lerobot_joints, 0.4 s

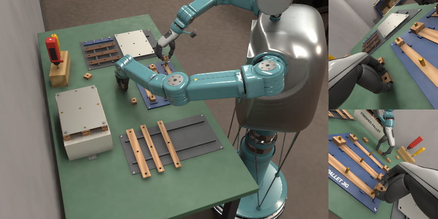R joints 84 47 -86 112 59 -57 36, 514 -134 63, 0 0 -100, 82 57 0, 17, tips 15 30 124, 20 63 125, 4 62 125. L joints 83 14 -83 49 89 -47 -20, 661 66 14, 0 0 -100, -66 75 0, 27, tips 15 -26 125, 21 -67 126, 4 -69 125. Torso joints 289. Base. Camera 181 1145 1016, 18 -69 -70, -97 -26 0
{"right_j1.pos": 84.3, "right_j2.pos": 47.4, "right_j3.pos": -85.6, "right_j4.pos": 111.6, "right_j5.pos": 58.6, "right_j6.pos": -56.6, "right_j7.pos": 36.0, "right_grip.pos": 18, "right_thumb_x.pos": 14.8, "right_thumb_y.pos": 30.3, "right_thumb_z.pos": 124.1, "right_index_x.pos": 20.5, "right_index_y.pos": 62.8, "right_index_z.pos": 124.8, "right_middle_x.pos": 4.5, "right_middle_y.pos": 62.4, "right_middle_z.pos": 125.4, "left_j1.pos": 83.1, "left_j2.pos": 14.4, "left_j3.pos": -83.5, "left_j4.pos": 48.9, "left_j5.pos": 89.0, "left_j6.pos": -46.8, "left_j7.pos": -19.6, "left_grip.pos": 28, "left_thumb_x.pos": 15.3, "left_thumb_y.pos": -26.3, "left_thumb_z.pos": 125.2, "left_index_x.pos": 21.3, "left_index_y.pos": -67.4, "left_index_z.pos": 126.1, "left_middle_x.pos": 3.8, "left_middle_y.pos": -69.1, "left_middle_z.pos": 125.4, "t1.pos": 289.4, "forward.pos": 0.0, "left.pos": 0.0, "turn_left.pos": 0.0}

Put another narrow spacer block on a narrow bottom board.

{"right_j1.pos": 83.3, "right_j2.pos": 47.3, "right_j3.pos": -85.9, "right_j4.pos": 111.3, "right_j5.pos": 57.3, "right_j6.pos": -56.0, "right_j7.pos": 36.3, "right_grip.pos": 2, "right_thumb_x.pos": 15.6, "right_thumb_y.pos": 42.6, "right_thumb_z.pos": 120.9, "right_index_x.pos": 20.8, "right_index_y.pos": 55.6, "right_index_z.pos": 123.3, "right_middle_x.pos": 3.9, "right_middle_y.pos": 58.0, "right_middle_z.pos": 123.2, "left_j1.pos": 83.1, "left_j2.pos": 14.4, "left_j3.pos": -83.5, "left_j4.pos": 48.9, "left_j5.pos": 89.0, "left_j6.pos": -46.8, "left_j7.pos": -19.6, "left_grip.pos": 11, "left_thumb_x.pos": 15.5, "left_thumb_y.pos": -36.6, "left_thumb_z.pos": 122.6, "left_index_x.pos": 20.9, "left_index_y.pos": -59.7, "left_index_z.pos": 124.3, "left_middle_x.pos": 3.7, "left_middle_y.pos": -66.1, "left_middle_z.pos": 124.8, "t1.pos": 289.4, "forward.pos": 0.1, "left.pos": 0.2, "turn_left.pos": 0.0}
